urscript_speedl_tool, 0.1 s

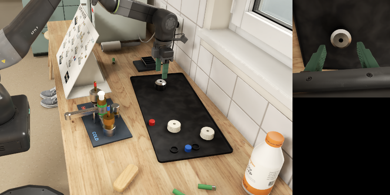R 87 583 1057, 0 100 0, 34 0 -94, 59. Base. Camera 670, 2 56 83, 100 -4 0

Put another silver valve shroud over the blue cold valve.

speedl(in_tool([-0.001, 0.007, 0.078, 0.00, 0.00, 0.00]), a=5)
rq_move(118)
set_base([0.000, 0.000, 0.00])
